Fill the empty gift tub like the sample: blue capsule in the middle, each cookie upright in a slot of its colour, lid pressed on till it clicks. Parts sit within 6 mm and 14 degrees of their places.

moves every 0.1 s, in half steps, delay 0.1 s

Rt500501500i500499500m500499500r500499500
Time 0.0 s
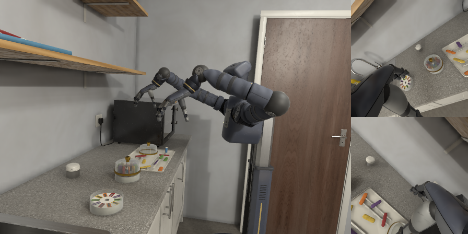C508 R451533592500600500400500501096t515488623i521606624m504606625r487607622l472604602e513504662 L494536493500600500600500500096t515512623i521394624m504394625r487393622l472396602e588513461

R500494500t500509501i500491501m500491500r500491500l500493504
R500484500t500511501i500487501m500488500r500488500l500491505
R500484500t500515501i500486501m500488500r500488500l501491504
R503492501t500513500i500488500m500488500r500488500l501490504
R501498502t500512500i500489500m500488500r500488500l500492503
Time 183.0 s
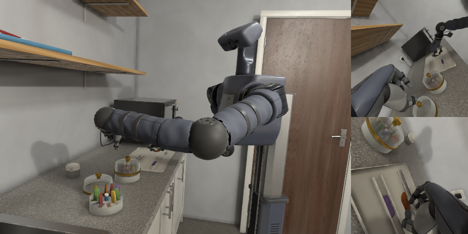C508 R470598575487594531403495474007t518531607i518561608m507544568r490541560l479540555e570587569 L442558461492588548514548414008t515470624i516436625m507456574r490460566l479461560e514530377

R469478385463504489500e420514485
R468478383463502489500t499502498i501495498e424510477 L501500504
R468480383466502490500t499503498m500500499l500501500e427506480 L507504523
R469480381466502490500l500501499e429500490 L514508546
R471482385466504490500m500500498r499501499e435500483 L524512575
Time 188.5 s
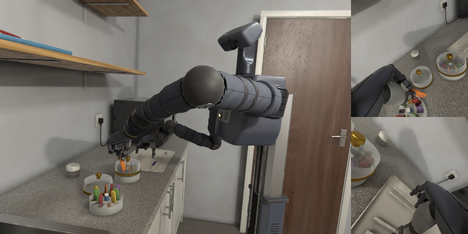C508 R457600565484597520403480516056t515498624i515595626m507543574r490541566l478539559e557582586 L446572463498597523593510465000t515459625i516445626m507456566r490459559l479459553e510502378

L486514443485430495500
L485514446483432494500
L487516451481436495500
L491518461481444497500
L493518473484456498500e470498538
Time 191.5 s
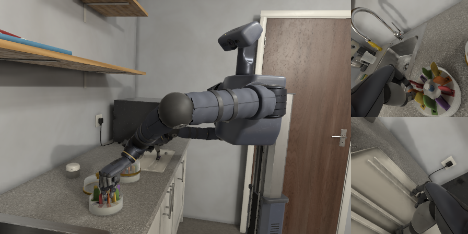C508 R462611594483596520403480516056t515498624i515595626m507543574r490541566l478539559e572569600 L440600442498599486583509555000t515462625i516442626m507456566r490459559l479459553e496518399

R509500555e513472521 L500484500t500502499m500502504r500501504
R508500542e509480516 L500472500t500501499i500501500m500502504r500501504l501503503
R505500528e504486511 L502460499m500501504r500500504l501502503
R502498516502502499500e502492506 L500456500500504500500t500505500i499495500r500499503l500501504
R501492502 L500464500504510500500m499500502r500500502
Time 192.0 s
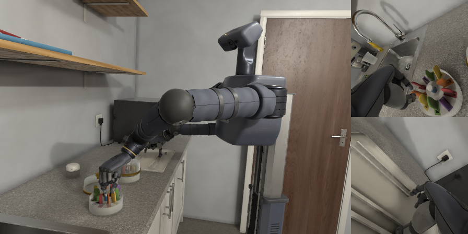C508 R464611607483596520403480516056t515498624i515595626m507543574r490541566l478539559e575562606 L441594442498599486583509555000t515465624i516442626m507458570r490460563l479461556e497514398

R500482496 L501468502508524499500m499499502r500500502l500500502
R500466494 L501466504513542495500
R501464497504500499500t500506499i500493497 L501462508515556494500m500499502e538468444
R505474502509500496500t500510494i500489491 L503462512516562496500e538466450
R510486509515502494500t500512488i500488486 L502462514513562499500
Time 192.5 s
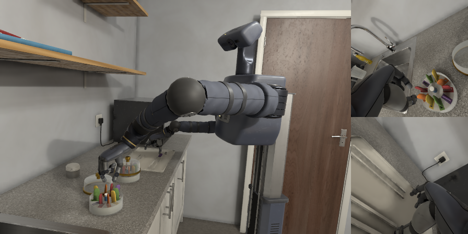C508 R464605607484596522403480516054t515499624i515593625m507543574r490541566l478539559e575560607 L441585444498600495596503529007t515469625i515437625m506457574r490460566l478461559e503507387

R518490517520504490500t501512484i501489485 L502464516511562500500
R522494521522504489500t501510487i501490490 L501464519510562503500
R522500521523502488500t501512493i501490496 L501466519509562505500e525474477
R522504521523502488500t500503499i500500499 L503466518510560509500
R522506521523504488500t500504499i500497499m500500498r500500498l501501498 L504468520512560513500
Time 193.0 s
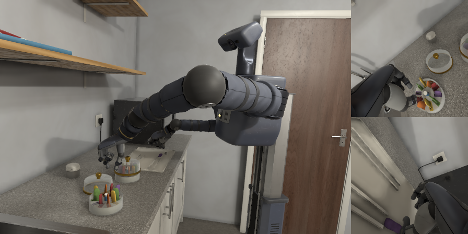C508 R469602612492592539402485515025t516519607i516574608m507543574r490541566l478539559e575559608 L441575449498600506596504471008t515469625i515437625m506457574r490460566l478461560e511500378

R521508520522504491500i500496500m500500501r500499500l501500500 L504472520512556514500
R518506517520502492500 L502474516510550515500
R518508517518502491500t500502500r500500501l500500501 L502476516510546515500e515548479
R516508517516502491500t500501500m500501500 L502476516515548516500e516598474
R515510516516502491500t500499500 L504478516518552519500e514610486
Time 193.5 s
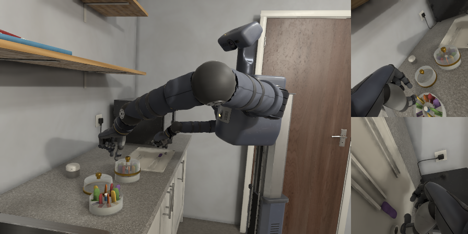C508 R474604618501583556402491516018t516523606i517569608m507543575r490540566l479539559e575559608 L442567455491598519569520431008t515469625i515437625m506457574r490460566l478461560e515502374

R513510512517502493500t501500500i500499500 L503476514521554520500
R510512509515502494500t501503499i501497499m500500498r500500498l500500499 L502476516523554519500
R507512506509502496500t500501500i500499500m499500500r500500501l501500500 L501478519524548516500
R501506504t500501500i500501500r500500501 L500482517520538513500
R501502502502500499500m500500501r500500501l500500501 L500488511512526508500
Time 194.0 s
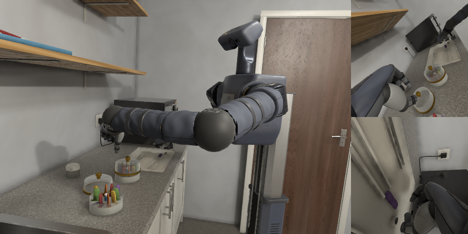C508 R478606621507574566402495516016t517525606i518567607m506544573r490540565l479539559e575559608 L442560460490590542527543414008t515469625i515437625m506457574r490460566l478461560e516526374

L500494504506512504500
R500498500
L502500499
hold
R498510501498496501500
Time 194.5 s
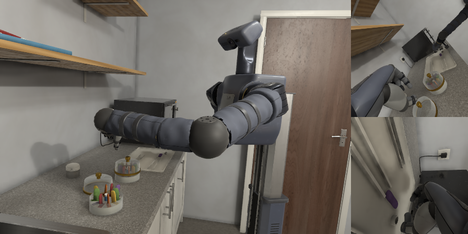C508 R478606622508574567401495516016t517525606i517568608m506544574r490540566l478539560e575559608 L442558461492587549515549414008t515469625i515437625m506457574r490460566l478461560e515529377

R492534501497488499500e501494508
R492546501499486498500
R496540500500490500500
R499528498
R502518499
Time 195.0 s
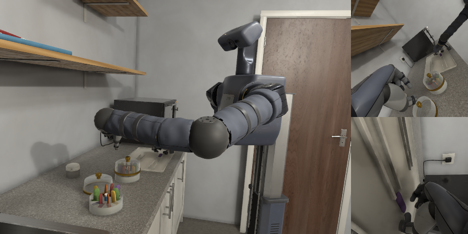C508 R476614622503574567400496509016t517525606i517568608m506544574r490540566l478539560e575559608 L442558462492587548515549414008t515469625i515437625m506457574r490460566l478461560e515530377

R500510500t500505500i500495500
hold
Ri500495500
Ri501495500
Ri501495500
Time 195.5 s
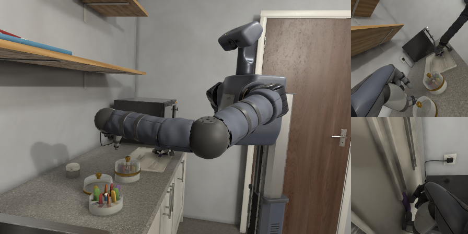C508 R476617622502574567400495508010t516529606i518564608m506544574r490540566l478539560e575560607 L443558461492587549515549414008t515469625i515437625m506457574r490460566l478461560e515530377

Rt502502500i501495500
Rt501503500i500495500
Rt501500500i500499499
Rt501503499i500497498m500500498r500500498l501500498
Rm500500497r500500497
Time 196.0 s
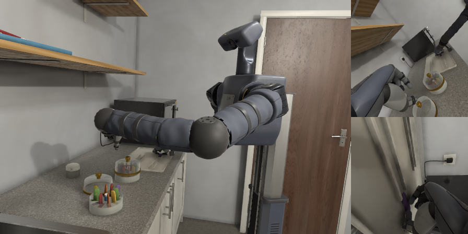C508 R476616622502574567400495508007t516530607i518561609m506544574r490540566l478539560e575560607 L443558461492587549515549414008t515469625i515437625m506457574r490460566l478461560e515530377

R501500502t501503499i501495498m500500497r500500497l501500497
R501494502m500500497r500500497
R500486500m500500497r500500497l501500497
R500474500t500501499i501496498m500500497r500500497
R498466490499500498500r500501498l500501498
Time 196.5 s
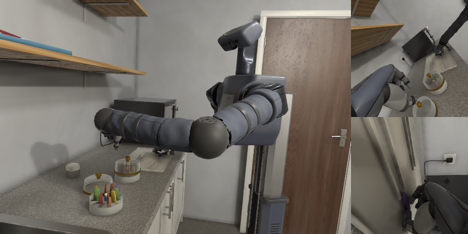C508 R476615622502574567400495508007t517531607i518561608m507544570r490540562l479539556e575560607 L442559462492587548515549414008t515469625i515437625m506457574r490460566l478461560e515530377

R494460468496500500500
R488460442489498500500e481498507
R482460417480496497500e471504508
R479464399471494497500e462512502
R478468392469494497500e458520498
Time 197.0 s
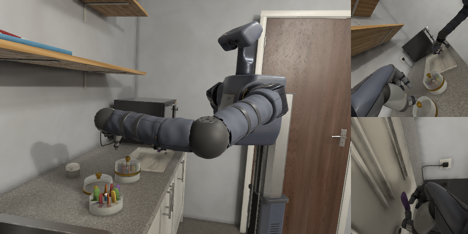C508 R474605610502580560400497507007t517531607i518561608m507544568r490541560l479540554e571559609 L442558462492587548515549414008t515469625i515437625m506457574r490460566l478461560e515530377

R478470392469494497500
R476472393467492498500
R476476393466492496500
R476478393466492496500
R476478391469494497500t499502499i500495498
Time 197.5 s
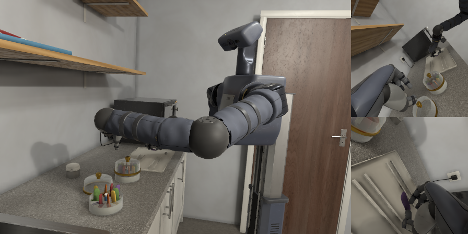C508 R467598580501594534400500501007t517531607i518561608m507544568r490541560l479540554e558566606 L442558461492587548515549414008t515469625i515437625m506457574r490460566l478461560e515530377

R477478391469494497500
R478478392467492498500t499501499i501496498
R476480393467492498500
R476482393467494498500 L504502511
R476482391467494498500l500500501 L510506530497502499500e493492505
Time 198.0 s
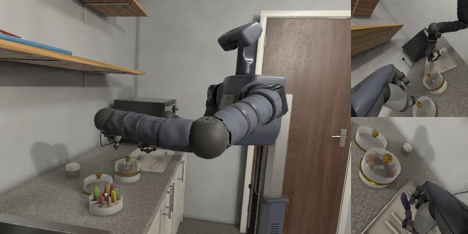C508 R461592549501600505400502494007t517531607i518561608m507544568r490541560l479540554e542577594 L442558461492587548515549414008t515469625i515437625m506457574r490460566l478461560e515530377

R476482393467494498500 L519510557e486494512
R476482393467492498500 L525512583e483500518
R478486397469492497500 L531514598e474502528
R480486402471494497500 L532514601e471496531
R481488415473496498500 L530514591
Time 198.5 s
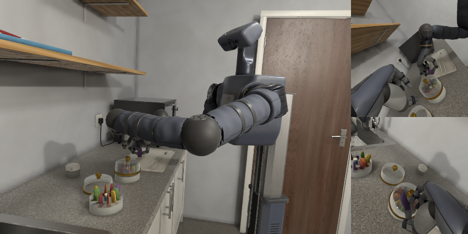C508 R455588519504597476401501487007t517530607i518561608m507544568r490541560l478540555e530584576 L448561478493588547514548413008t515469625i515437625m506457574r490460566l478461560e510529381

R486490432480496499500 L525512572
R491494456487498501500 L517506547
R496498480 L506502521
R500500496498500501500
L502500499
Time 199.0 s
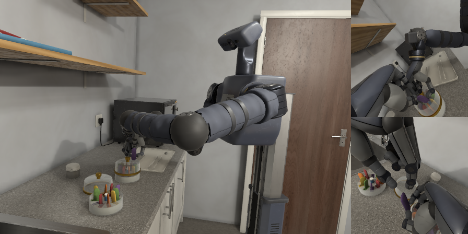C508 R451585503506592461401500484007t517530607i518561608m507544568r490541560l478540555e526586566 L453564495492588547514548413008t515469625i515437625m506457574r490460566l478461560e505528388

hold
L500500500
L498502501
L495520504499494498500
L494542507501488497500
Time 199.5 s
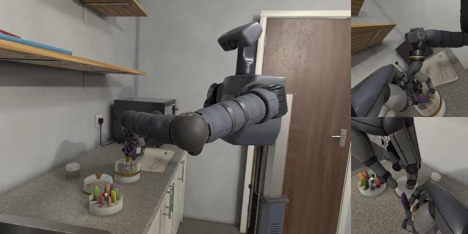C508 R451585503506592461401500484007t517530607i518561608m507544568r490541560l478540555e526586566 L453564495492588547514548413008t515469625i515437625m506457574r490460566l478461560e505529388

L495544509503490497500
L496532510
L497520510
L500514506t500496500i500502500
Lt500494500i500504500
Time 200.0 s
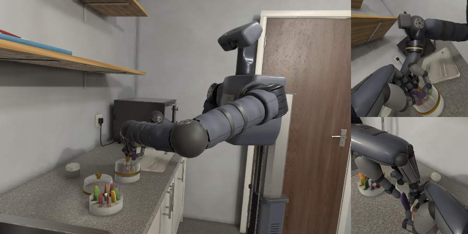C508 R451585503506592461401500484007t517530607i518561608m507544568r490541560l478540555e526586566 L452573497491587548521549415008t515469625i515437625m506457574r490460566l478461560e505534390

hold
Lt500495500i500504500
L500500500t500495500i500504500
Lt500495500i500504500
Lt500495500i501505500
